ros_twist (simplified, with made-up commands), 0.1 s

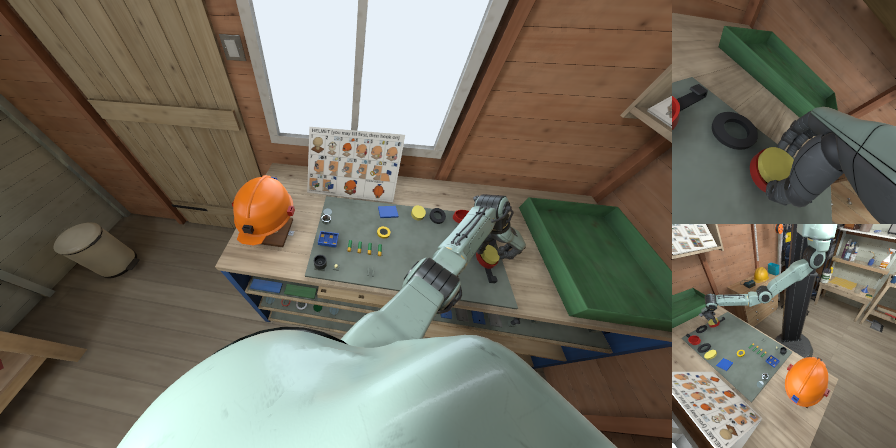R 104 -767 65, -4 4 -100, -70 -71 0, 52, tips 20 20 149, 30 91 150, 8 90 150, -13 49 78. Base. Head -36 52. Camera 91 -45 780, 50 -36 -78, -59 -81 0

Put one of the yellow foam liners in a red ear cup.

twist: {linear: {x: 0.002, y: 0.002, z: -0.019}, angular: {x: -0.04, y: -0.08, z: 0.01}}
gripper: {position: 0.049}
thumb: {thumb_x: 0.000, thumb_y: 0.000, thumb_z: 0.000}
index: {index_x: 0.000, index_y: 0.000, index_z: 0.000}
middle: {middle_x: 0.000, middle_y: 0.000, middle_z: 0.000}
ring: {ring_x: 0.000, ring_y: 0.000, ring_z: 0.000}
cmd_vel: {linear: {x: 0.000, y: 0.000}, angular: {z: 0.00}}
head: {pan: 0.00, tilt: 0.00}
